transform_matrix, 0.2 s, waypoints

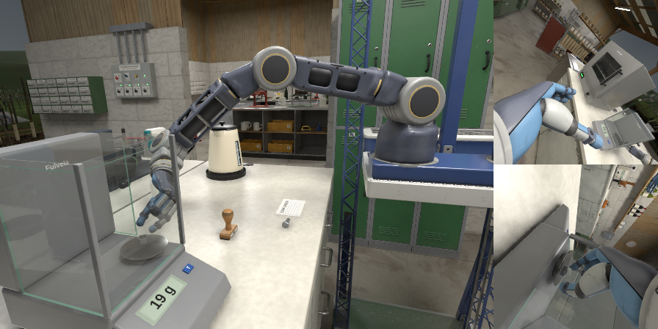R 610 -657 125, 77 -28 -57, 34 94 0, 18, tips 13 18 105, 13 61 106, 6 37 62, -8 34 55. L 634 56 359, 1 -100 -5, -96 -3 28, 81, tips 13 10 103, 18 -89 104, 3 -89 105, -11 -90 102. Camera 1052 -280 396, -91 -32 -27, -32 95 -3
right matrix: -0.537 0.344 0.770 0.610 0.195 0.939 -0.283 -0.657 -0.821 -0.002 -0.571 0.125; gripper: 0.018; thumb: 0.013 0.018 0.105; index: 0.013 0.061 0.106; middle: 0.006 0.037 0.062; ring: -0.008 0.034 0.055
left matrix: 0.283 -0.959 0.014 0.634 -0.046 -0.028 -0.999 0.056 0.958 0.282 -0.052 0.359; gripper: 0.081; thumb: 0.013 0.010 0.103; index: 0.018 -0.089 0.104; middle: 0.003 -0.089 0.105; ring: -0.011 -0.090 0.102

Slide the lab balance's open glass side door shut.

right matrix: -0.554 0.326 0.766 0.566 0.152 0.944 -0.293 -0.671 -0.819 -0.046 -0.573 0.133; index: 0.013 0.060 0.106; middle: 0.005 0.037 0.063
left matrix: 0.282 -0.959 0.015 0.634 -0.046 -0.029 -0.999 0.056 0.958 0.281 -0.052 0.359
